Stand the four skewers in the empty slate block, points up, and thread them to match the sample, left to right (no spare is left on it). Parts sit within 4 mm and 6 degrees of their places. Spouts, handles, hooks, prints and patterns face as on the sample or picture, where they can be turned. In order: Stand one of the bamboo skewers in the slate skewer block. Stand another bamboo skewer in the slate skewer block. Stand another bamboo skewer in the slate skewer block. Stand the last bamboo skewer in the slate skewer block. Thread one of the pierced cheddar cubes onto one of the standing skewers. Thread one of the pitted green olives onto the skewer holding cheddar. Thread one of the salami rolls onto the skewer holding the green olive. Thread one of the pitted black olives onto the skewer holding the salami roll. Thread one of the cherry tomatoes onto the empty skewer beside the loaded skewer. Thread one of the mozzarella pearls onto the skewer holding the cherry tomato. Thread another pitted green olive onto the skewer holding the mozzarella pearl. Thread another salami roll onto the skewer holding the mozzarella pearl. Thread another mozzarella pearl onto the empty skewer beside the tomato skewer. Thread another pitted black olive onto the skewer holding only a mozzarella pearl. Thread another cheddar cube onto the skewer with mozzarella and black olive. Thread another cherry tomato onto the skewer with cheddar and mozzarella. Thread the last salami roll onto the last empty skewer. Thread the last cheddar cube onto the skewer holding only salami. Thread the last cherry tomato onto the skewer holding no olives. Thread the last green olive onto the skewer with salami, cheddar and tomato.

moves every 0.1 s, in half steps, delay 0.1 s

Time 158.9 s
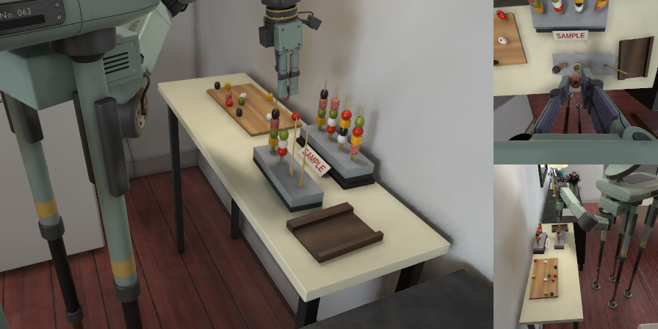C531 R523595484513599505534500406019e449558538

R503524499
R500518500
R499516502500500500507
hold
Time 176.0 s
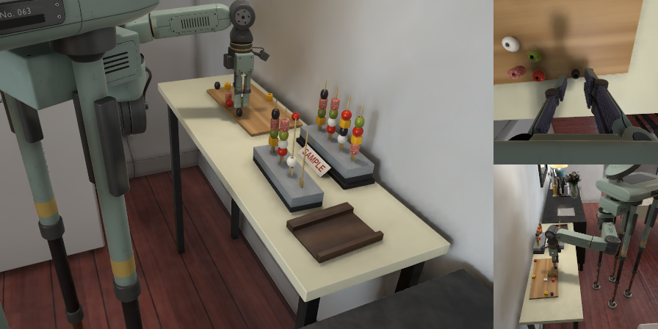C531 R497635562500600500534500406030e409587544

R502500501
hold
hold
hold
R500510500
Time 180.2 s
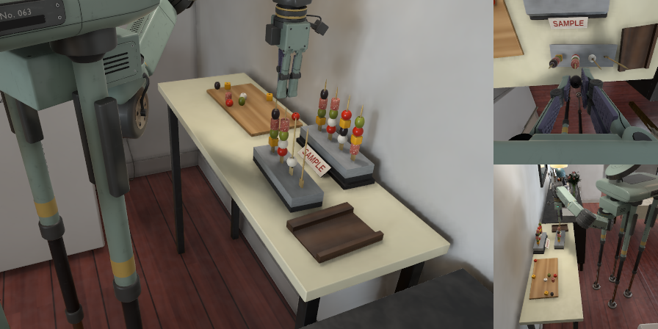C531 R523593478500600501534501406018e456555534

R515502459e545514493
R507502481
R501500492
hold
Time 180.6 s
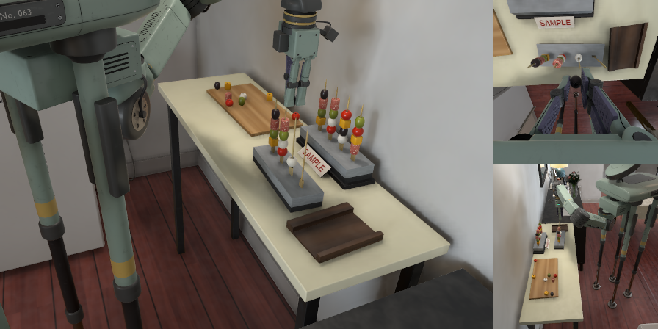C531 R525593472500600500534500406018e462556533

R501500498
hold
hold
hold
R509510499
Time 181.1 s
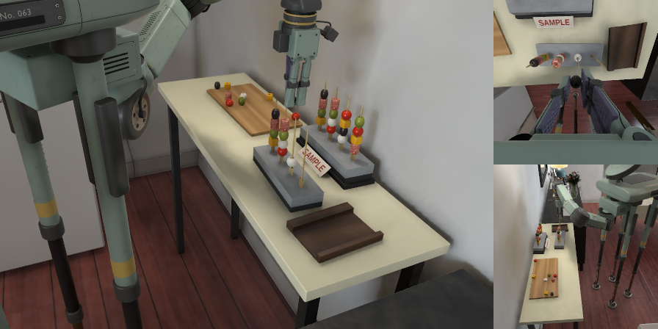C531 R525593472500600500534500406018e463556533

R518522498500498500500
R518530498
R511530500
R504526499
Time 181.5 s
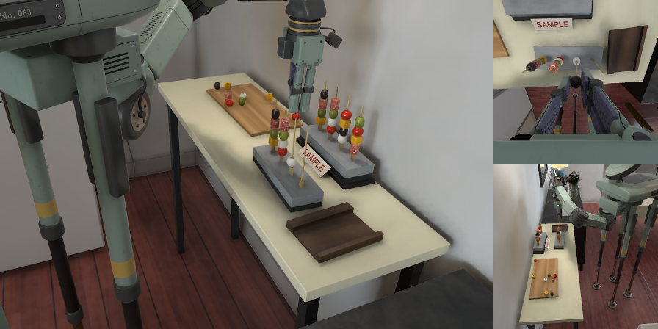C531 R528598471500600500534500406018e465558533

R500522500498500499507
R500512500
hold
hold
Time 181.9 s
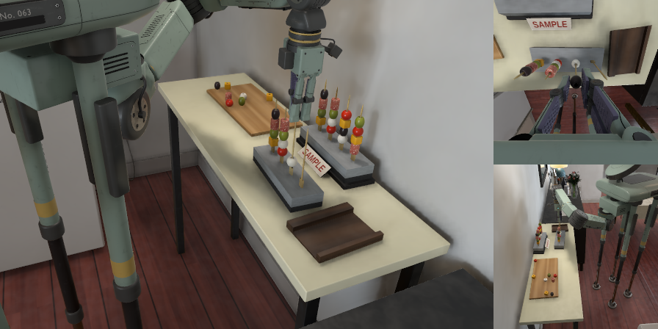C531 R528602471500600499534499406025e465559534

R500498500
R496486499
R492474497
R491470497
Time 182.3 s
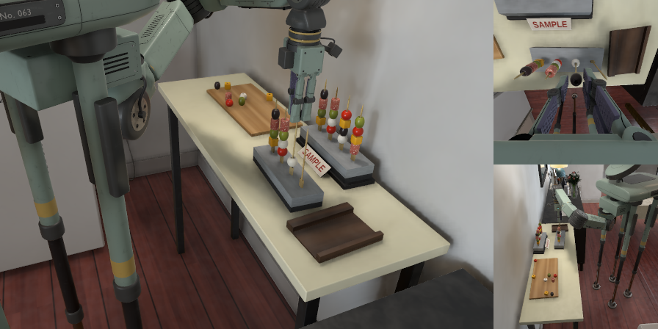C531 R528600471500600499534499406025e464558533

R492478497
R498488499
R500496500
hold
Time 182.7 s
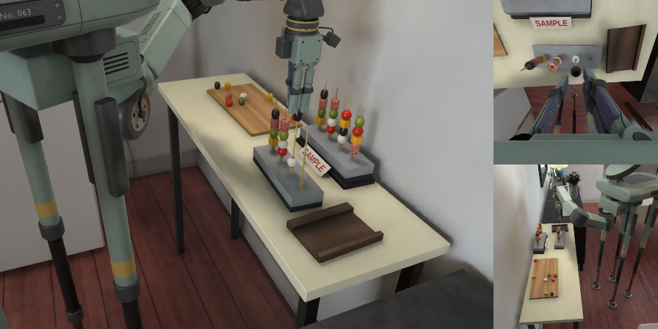C531 R527596471500600499535499406025e464556532

R498500499500500500483
hold
R500500500
hold
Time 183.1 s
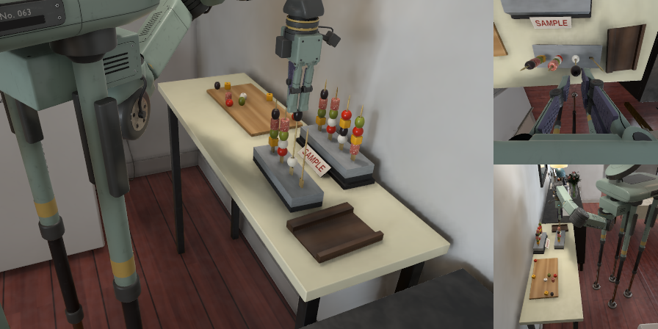C531 R526596471500600499535499406012e464556533

hold
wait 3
R504504501
R508510503
R506516500
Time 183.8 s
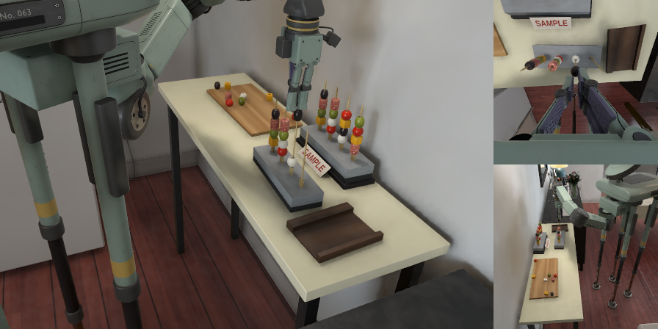C531 R527597471500600499535499406007e464557533

R503522499
R498538499
R496554499
R496568499e503530514
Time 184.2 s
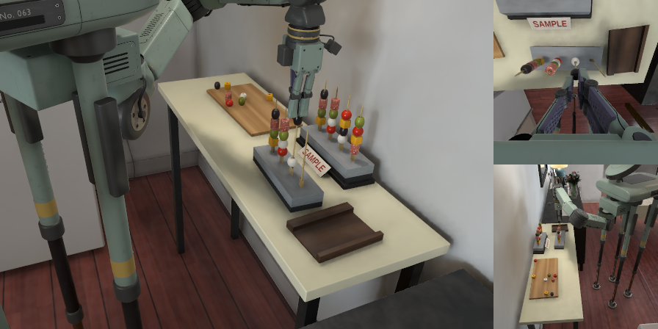C531 R527603471500600500534500406007e464560534

R498576499e505536515
R500574500e506532513
R500564500e505526510
R500544500e504518506
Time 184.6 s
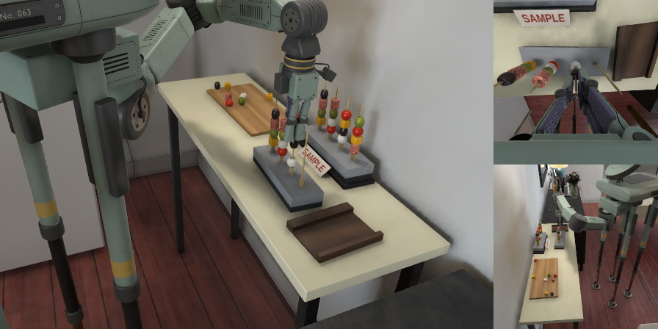C531 R527618471500600500534500406007e465566537

R500528500
R500512500
hold
hold
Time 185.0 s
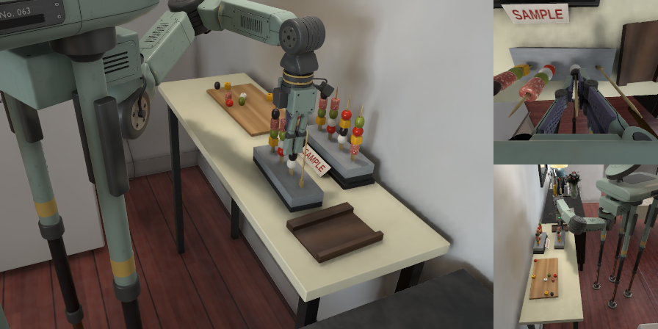C531 R527623471500600500535499406007e466567537

hold
R496488501500500500509
R488478498
R456476492
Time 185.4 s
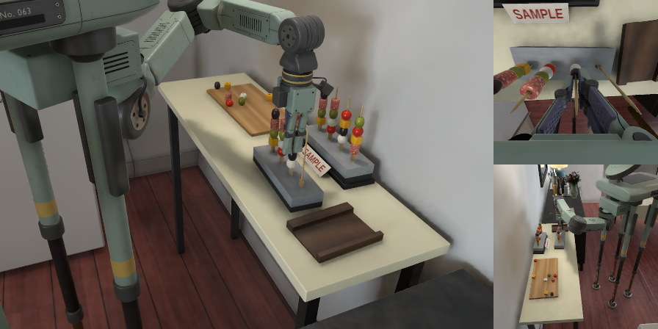C531 R526621470500600500535499406014e465566537

R425484494500502500500
R421494529
R435502568499504502514
R451508593499506502500e400548534
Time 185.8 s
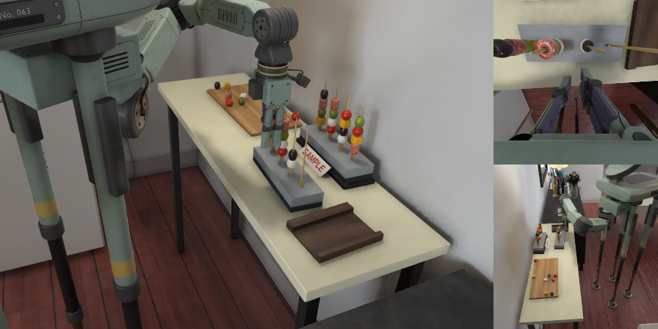C531 R511619476501600500533499406019e449568542

R461510601e403552526
R464510606502506501500e400544517
R467508607502506501500e395514502
R471508604499506502500e407506494
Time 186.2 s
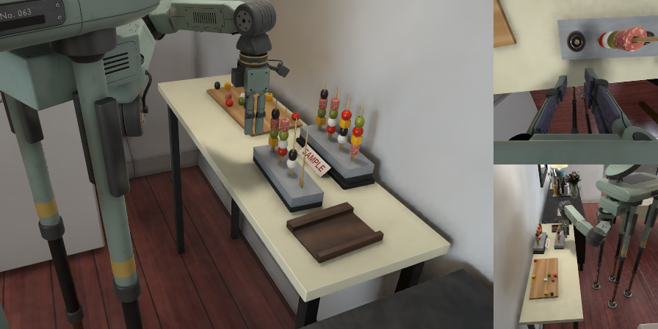C531 R503621498501600499529499404030e427576546

R476508608502504501500e415500488
R479510610502504501500e426496486
R484508609502506501500e445502488
R486506608
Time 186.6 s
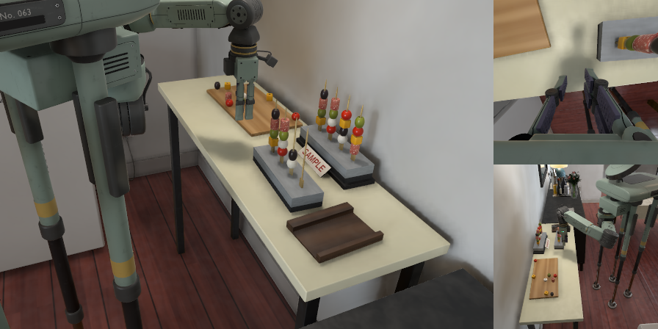C531 R498623521500600499525499403030e411577543

R489508607502504501500e467502492
R488508609502506501500e472486488
R488506610503506499500e479496492
R488506609501504498500e490508498
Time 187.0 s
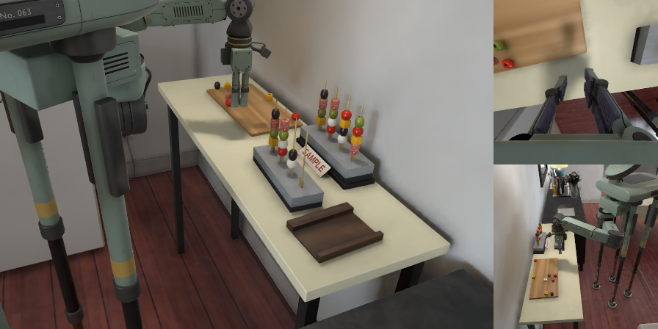C531 R495624544500600499521499402030e406577541

R489508607502504501500e497514503
R489510607502506501500e509512505
R488508609502506501500e512512507
R488508609503506499500
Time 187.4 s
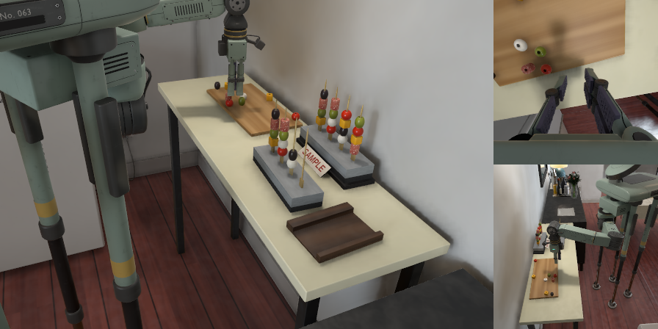C531 R492626568500600499518499402030e407580542

R490506605503504499500
R490508609502504501500
R491508605502506501500
R490508609503506499500
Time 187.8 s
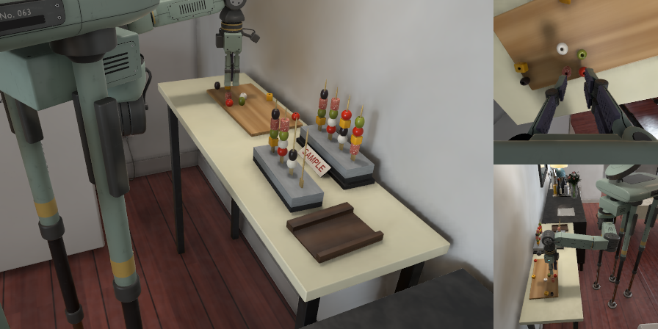C531 R489628591500600499514499401030e413582545

R490510609503504499500
R490516603502504501500
R493524589502504501500
R497528561504504499500
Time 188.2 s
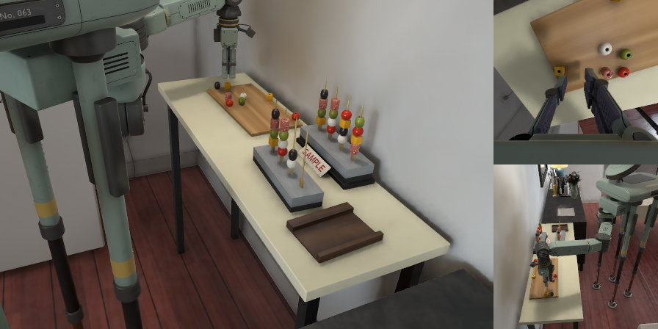C531 R486631612500600498511498401030e426584547

R500526530
R502516511
R502506505
R504502501500500500500
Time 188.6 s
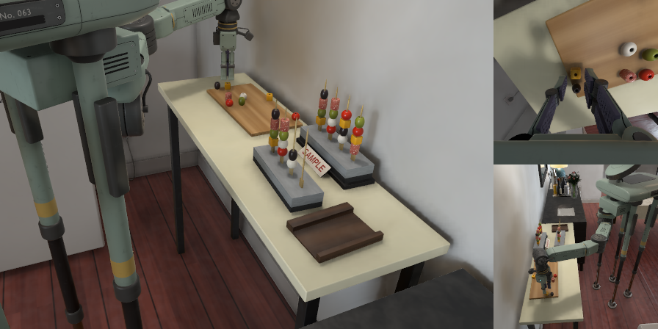C531 R486635616500600500510500400030e428586548

hold
hold
R500500500
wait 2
R500510500
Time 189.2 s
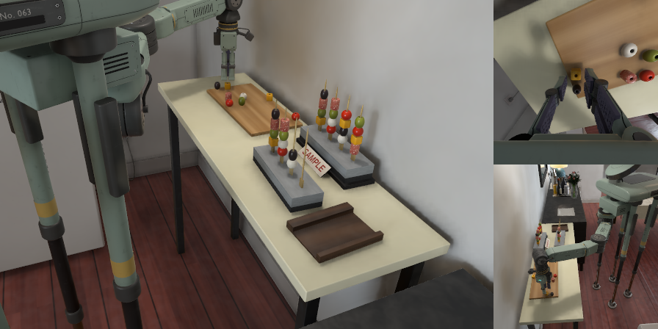C531 R486635617500600500510500400030e429586548

R500520500
R498528499
R498532499
R500528500
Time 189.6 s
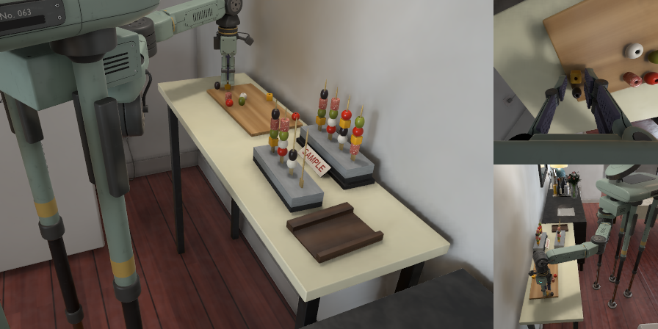C531 R486641616500600500510500400030e428589548

R502518501
R500508500
hold
hold
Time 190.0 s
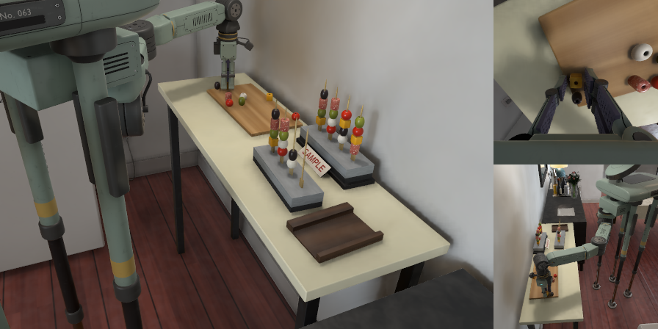C531 R486643617500600500510500400030e427590548

R501500498500500500489
hold
R500500500
hold
hold
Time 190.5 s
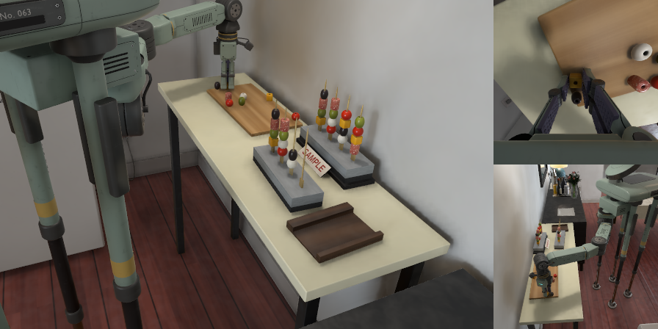C531 R486643616500600500510500400020e427590548

hold
R500486500
R501466496
R504436489500498500500
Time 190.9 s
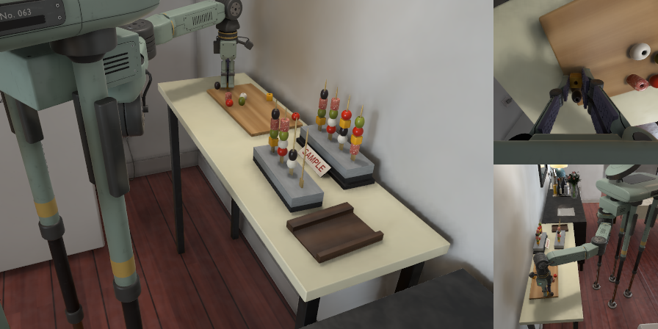C531 R486640616500600500510500400020e427588548

R505414481
R508402467500498500500
R513400454500498500500
R516408440500496500500
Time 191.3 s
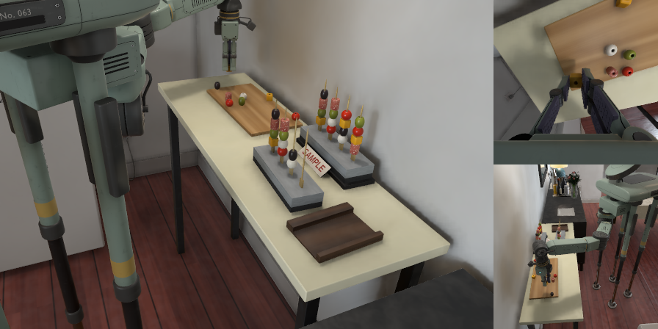C531 R488620609500600500511500401020e426578546

R520418428500496500500
R522434416500496500500
R523448408497496501500
R525462403497494501500
